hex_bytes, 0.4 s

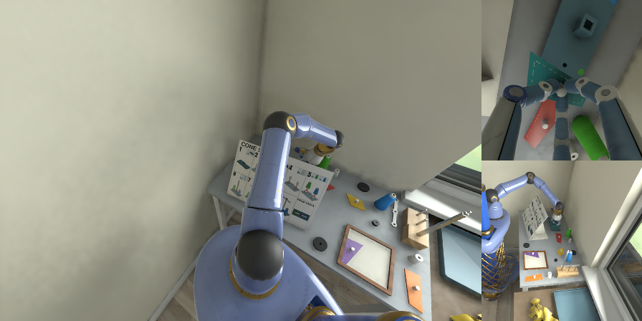R 327 719 597, -20 94 27, 63 -8 77, 11, tips 0 -12 146, 11 6 146, -13 8 147. Base. Camera 822, 0 76 66, 100 0 0

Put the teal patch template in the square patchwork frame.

3847FA6D883A819813FFF800800800800800800800800800800800800
